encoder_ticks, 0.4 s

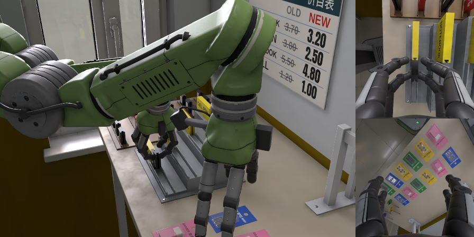R joints 49 -23 87 54 106 163 23, 337 -491 1051, 0 0 -100, 83 56 0, 126, tips 18 -74 147, 18 74 147, -18 74 147, -18 -74 147. L joints -48 15 28 57 111 140 -22, 428 -98 904, 7 28 -96, 98 -22 0, 22, tips 19 19 146, 18 -19 147, -18 -12 145, -18 13 145. Torso joints 803. Base. Camera 30 -833 1429, 48 75 -46, 84 -55 -2
2604,1787,3037,2663,3256,3908,2315,126,18,-74,147,18,74,147,-18,74,147,-18,-74,147,1503,2216,2372,2693,3315,3641,1793,22,19,19,146,18,-19,147,-18,-12,145,-18,13,145,803,0,0,2048

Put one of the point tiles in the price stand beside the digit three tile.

2604,1787,3037,2663,3256,3908,2314,126,18,-74,147,18,74,147,-18,74,147,-18,-74,147,1503,2224,2345,2695,3339,3609,1820,23,19,19,146,18,-19,147,-18,4,137,-18,-3,137,803,0,0,2048
